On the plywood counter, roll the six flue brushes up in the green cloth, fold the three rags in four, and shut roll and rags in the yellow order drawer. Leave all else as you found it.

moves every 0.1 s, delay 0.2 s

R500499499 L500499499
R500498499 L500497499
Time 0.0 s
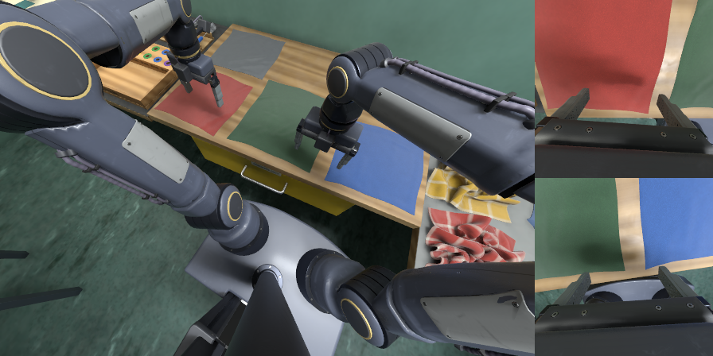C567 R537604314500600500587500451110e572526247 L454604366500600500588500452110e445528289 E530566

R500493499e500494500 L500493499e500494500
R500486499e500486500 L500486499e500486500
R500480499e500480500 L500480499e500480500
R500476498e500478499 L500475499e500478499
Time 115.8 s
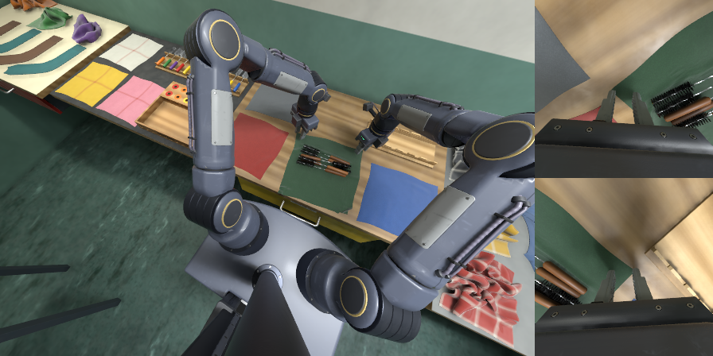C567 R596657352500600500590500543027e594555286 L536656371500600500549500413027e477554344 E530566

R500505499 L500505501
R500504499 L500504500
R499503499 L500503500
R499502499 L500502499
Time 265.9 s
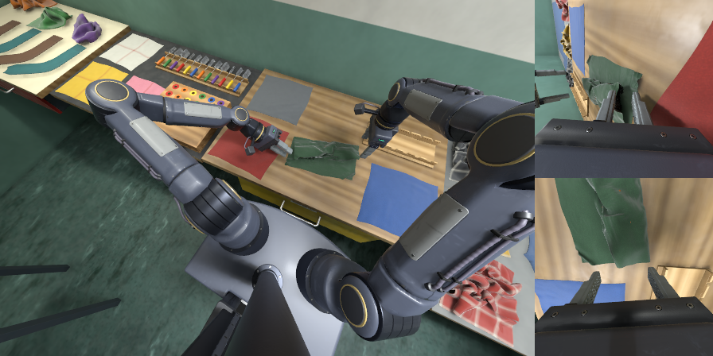C567 R590639345500600500526500596076e579541278 L525653344579557478445582515026e412584334 E530566

L505500497
hold
hold
L500500499
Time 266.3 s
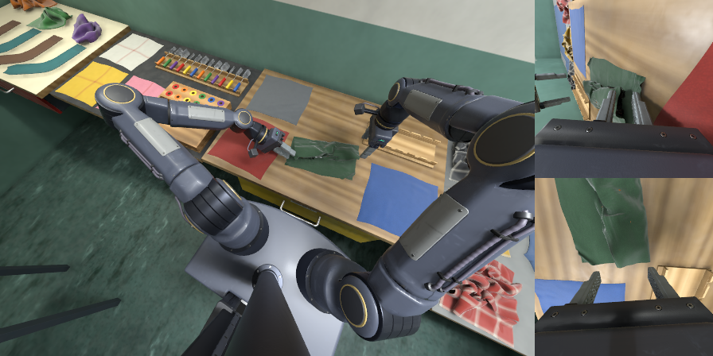C567 R590639345500600500526500596076e579541278 L527653344579557478445582515026e412586336 E530566

hold
hold
hold
hold
L503499498
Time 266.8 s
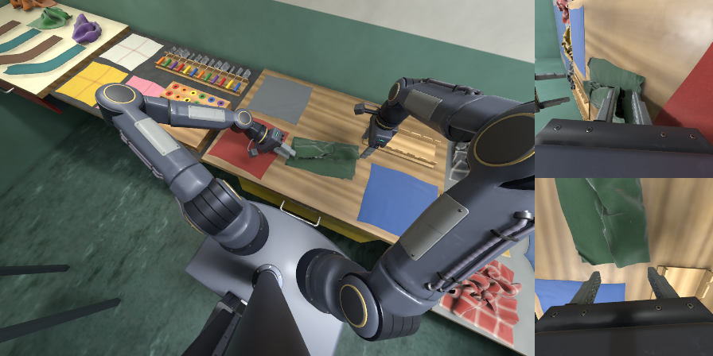C567 R590639345500600500526500596076e579541278 L527653344579557478445582515026e412586336 E530566

L506499497e503503504
L509499496e504504506
L510498496e505504507
L511498496e507502508
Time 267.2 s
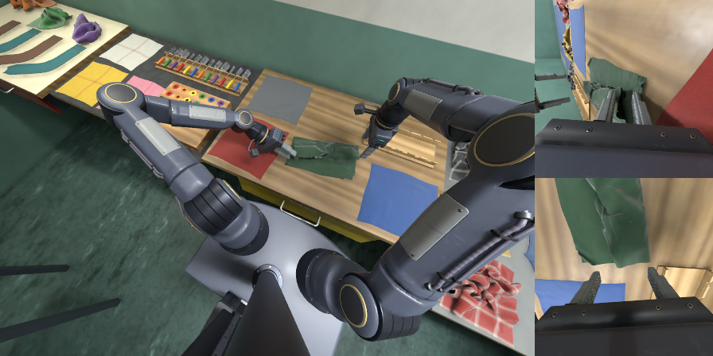C567 R590639345500600500526500596076e579541278 L528653343579557478445582515026e413587338 E530566

L510498495e507503507
L508499496e504503505
L506499497e503503504
L504499498e502502503
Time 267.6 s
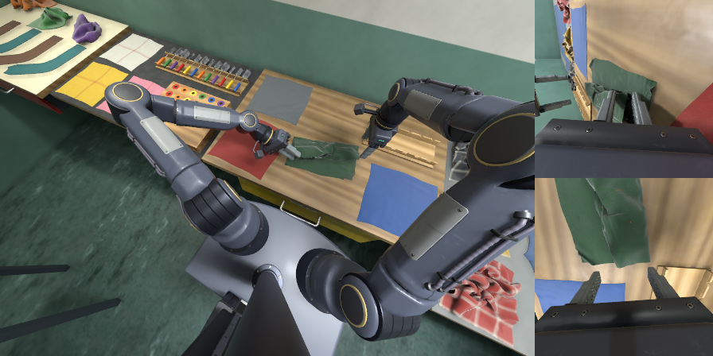C567 R590640345500600500526500596076e579541278 L532653342579557478445582515026e416588340 E530566

hold
hold
hold
hold
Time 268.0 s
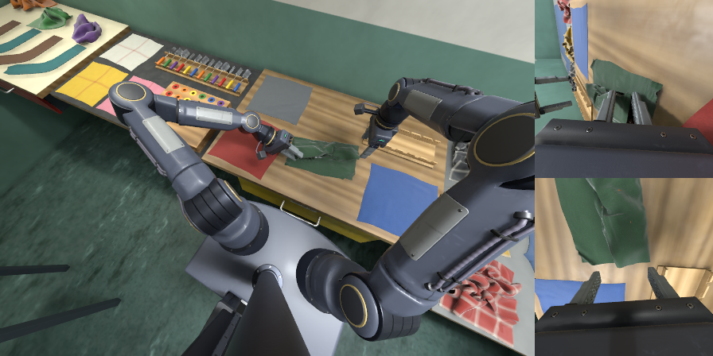C567 R590639345500600500526500596076e579541278 L534653341579557478445582515026e416589341 E530566

hold
L500499499500500500494
hold
Le498505500
hold
L500499499500500500494
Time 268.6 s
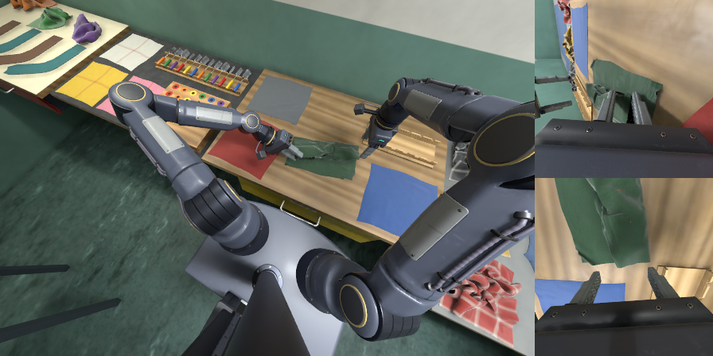C567 R590639345500600500526500596076e579541278 L533653341579557478445582515020e416589341 E530566

hold
L500499499501500500495
hold
L500500499500500500497
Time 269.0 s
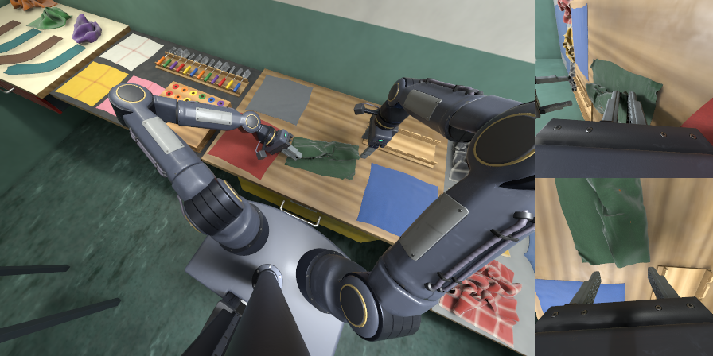C567 R590639345500600500526500596076e579541278 L533653341579557478445582515008e416590341 E530566

hold
L500499499500500500497
hold
hold
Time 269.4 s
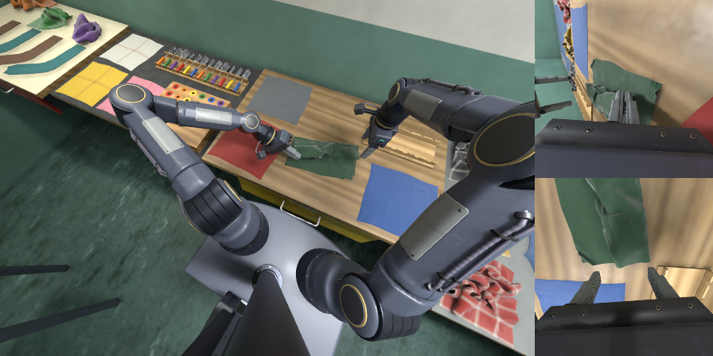C567 R590639345500600500526500596076e579541278 L533653341579557478445582515002e416590341 E530566

L500500499500500500504
Le498506500
L499499499
Le497506499
hold
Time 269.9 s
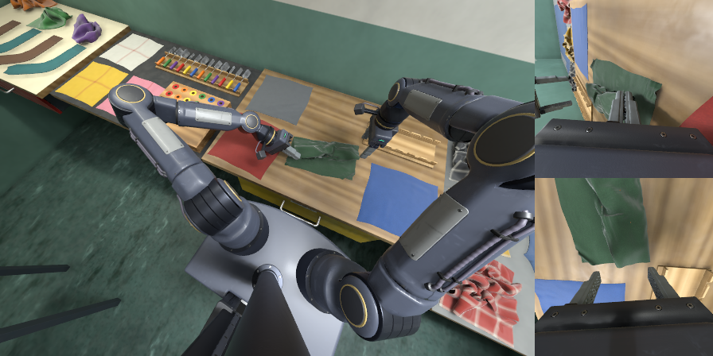C567 R590639345500600500526500596076e579541278 L533653342579557478445582515002e415591340 E530566

hold
hold
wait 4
L500498499500499502500
L499496500499497503500
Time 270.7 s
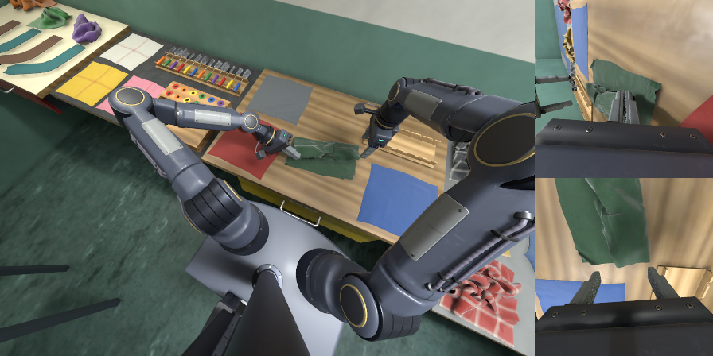C567 R590639345500600500526500596076e579541278 L533652341579557478445582515002e414592340 E530566

L499494501497495505500
L498493501496494507500
L498491501495493509500
L497489502495491511500
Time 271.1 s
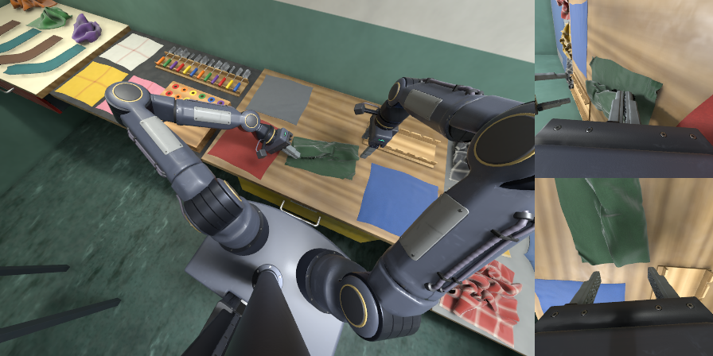C567 R590639345500600500526500596076e579541278 L533651342577561480440580510002e417583340 E530566

L497488503494490512500
L496488503494490513500
L496489503493490513500
L497489503493490512500
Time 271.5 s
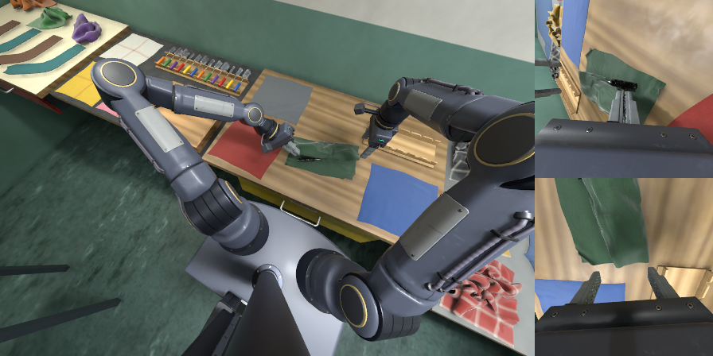C567 R590639345500600500526500596076e579541278 L531647344569571484428569495002e424566336 E530566

L497489505493490512500
L498488506494490512500
L498489506495489512500
L499490507496487511500
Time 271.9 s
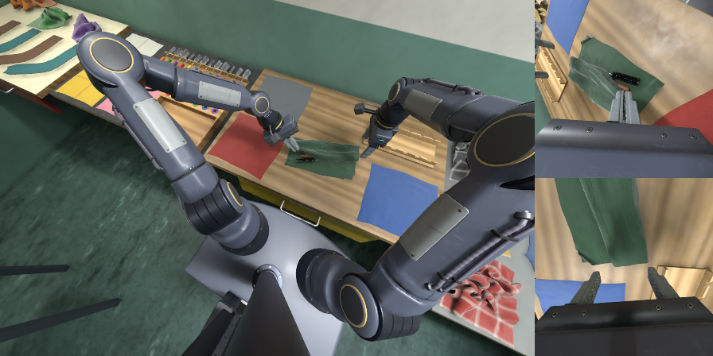C567 R590639345500600500526500596076e579541278 L530642346558580486419554477002e432554332 E530566

L499491507497486510500
L500492507498485509500
L500493507498485509500
L500493508498485509500
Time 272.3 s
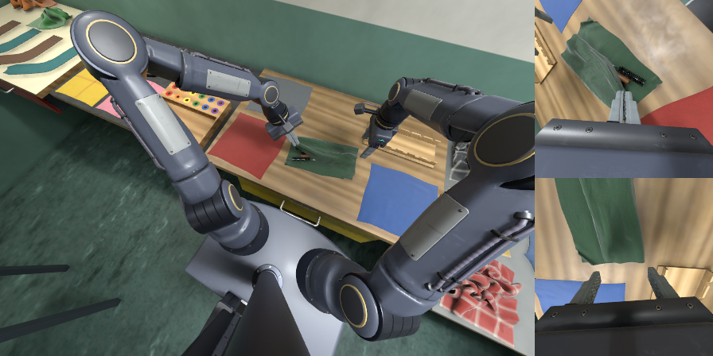C567 R590639345500600500526500596076e579541278 L529638349547588491418540459002e440546328 E530566

L500493509498485508500
L501493509499485508500
L501493509498485509500
L501493509498485509500
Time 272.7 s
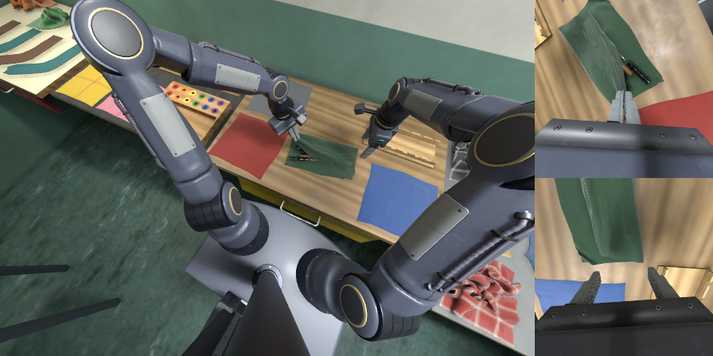C567 R590639345500600500526500596076e579541278 L529636353537593497425528440002e447542325 E530566

L501493509498485509500
L501493509499485509500
L500493509499485509500
L500493509498485508500
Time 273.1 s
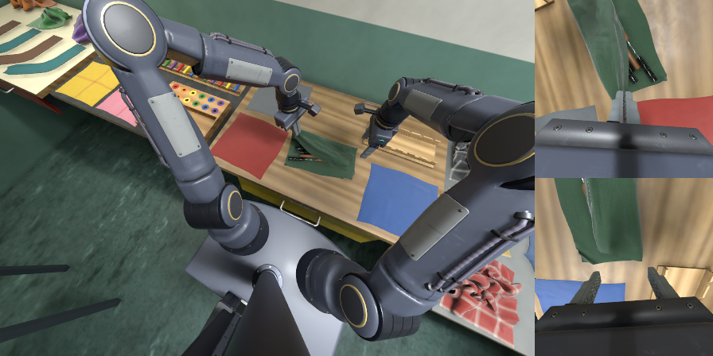C567 R590639345500600500526500596076e579541278 L530633357525597501437517424002e453540326 E530566

L501493508498485508500
L501493508498486508500
L501493508498487508500
L500494507498487508500
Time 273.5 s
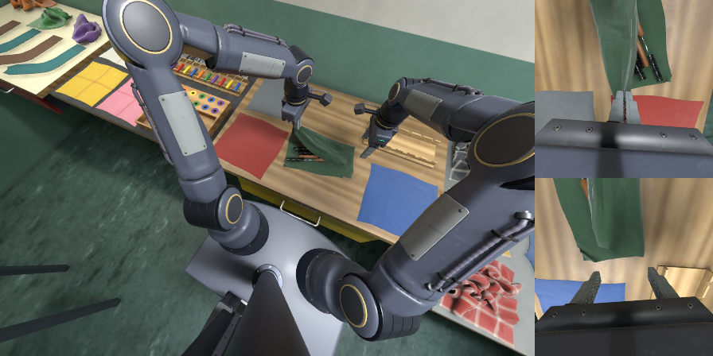C567 R590639345500600500526500596076e579541278 L530630361513599502453508412002e459540328 E530566

L500494505499489507500
L500495504500491505500
L501496503500494503500
L500498501499496502500
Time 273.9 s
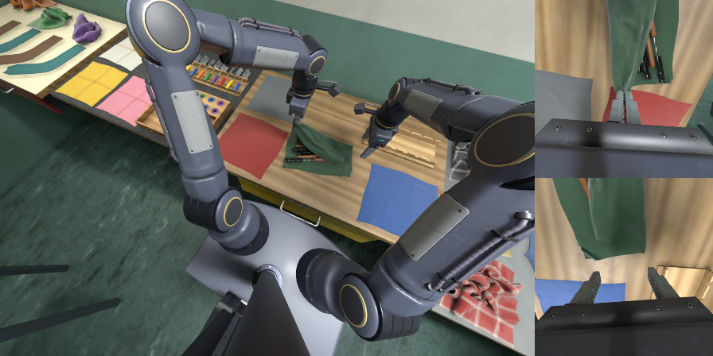C567 R590639345500600500526500596076e579541278 L530628364502600501469502405002e463541330 E530566

L500499500
hold
hold
R499500498502499501460
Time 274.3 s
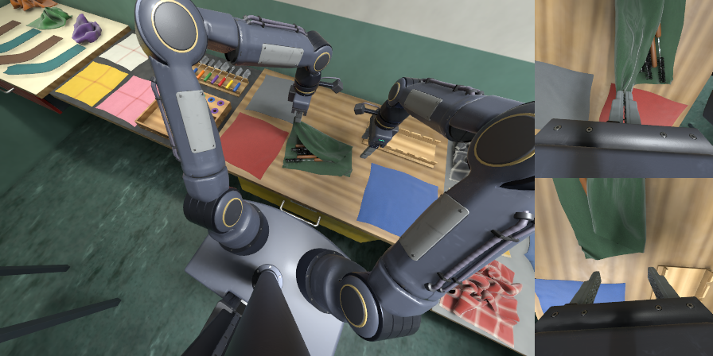C567 R590639345500600500526500596076e579541278 L530628365500600500473500404002e465542331 E530566

R498501497503497501460
R497502495505494502460e502495493
R496503493506492503500
R495503492508490503460
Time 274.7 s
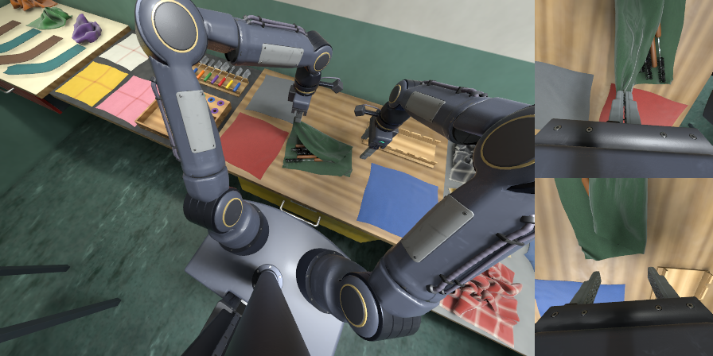C567 R589640344498600504522497597069e580540276 L530628365500600500473500404002e465542331 E530566

R494503491510488504469
R493503490511487505500
R493504490511486505500
R493504490511486504500
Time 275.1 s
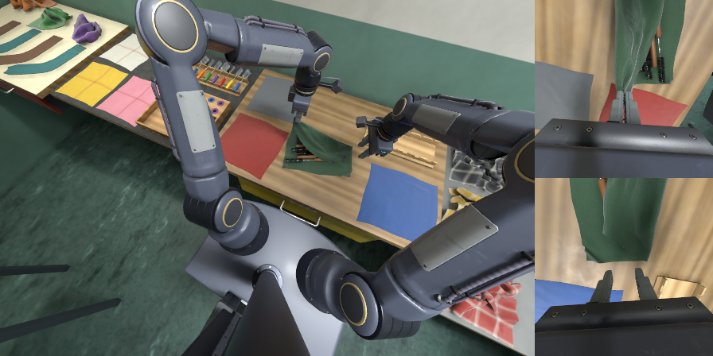C567 R587642341491598516506484599024e585537268 L530628365500600500473500404002e465542331 E530566

R492504489511486505500
R492504489510486505500
R493504490510486505500
R493504491511486505500
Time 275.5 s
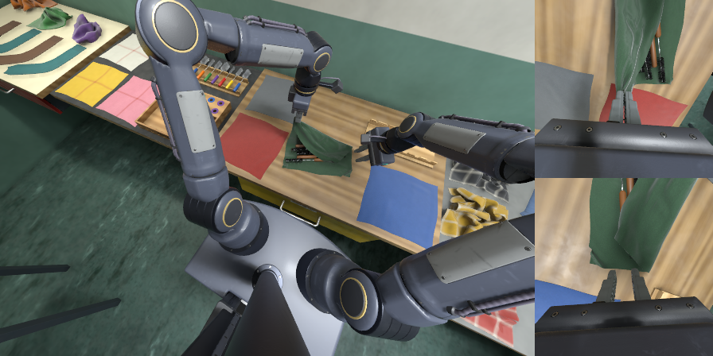C567 R584644337480594528488469594024e593537261 L530628365500600500473500404002e465542331 E530566

R493504491511486505500
R493505492511486504500
R493506494512487504500
R494507496513487503500
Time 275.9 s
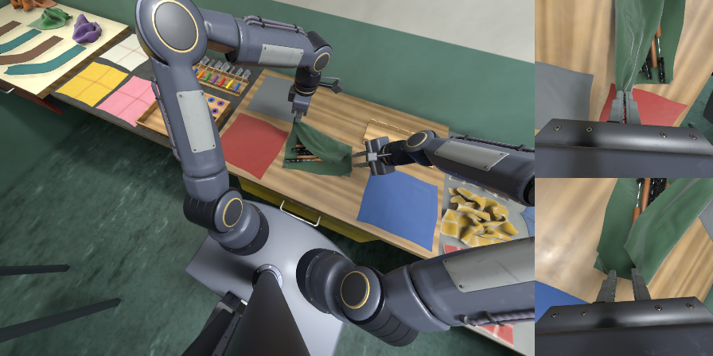C567 R581646333467587536472454584024e603541255 L530628365500600500473500404002e465542331 E530566

R495508497514488502500e534524487
R495509499515489501500e538530486
R496509501515490501500e539536485
R496508503514490501500e536538487
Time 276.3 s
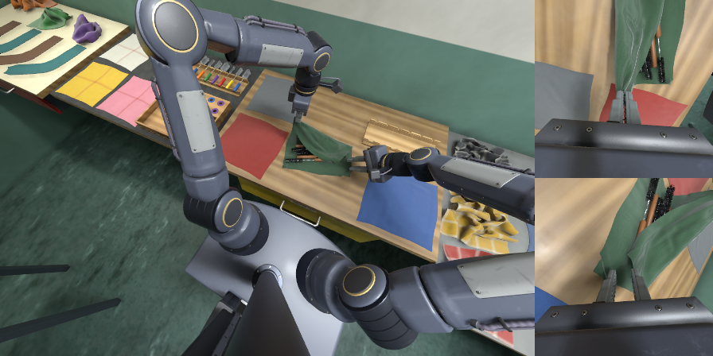C567 R579649332457578546461438568024e617550250 L530628365500600500473500404002e465542331 E530566

R496507504512491501500e531538489
R494506506509493501500e523532495
R492506507506496501500e514524503
R491505507e506514508
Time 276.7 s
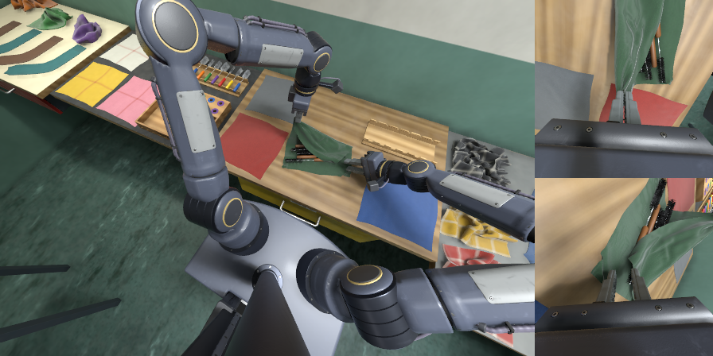C567 R577653334449568553454427551024e629565246 L530628365500600500473500404002e464542332 E530566

R493503506e502507508
R495501503e500503506
Re500501503
hold
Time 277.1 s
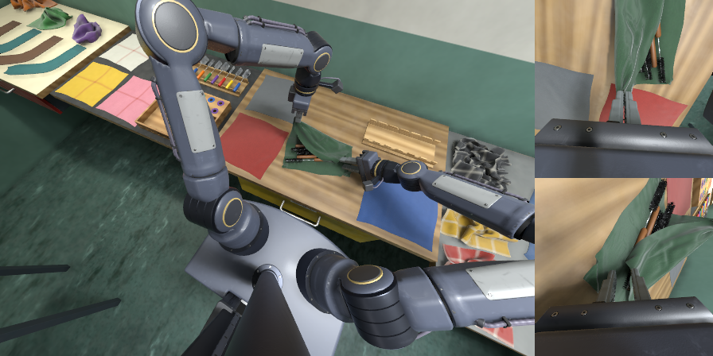C567 R574654337448567554454425548024e631569248 L530628365500600500473500404002e464542331 E530566

hold
R497498502
R495497505e499501506
R493497507e499502508
R491498508e498502511
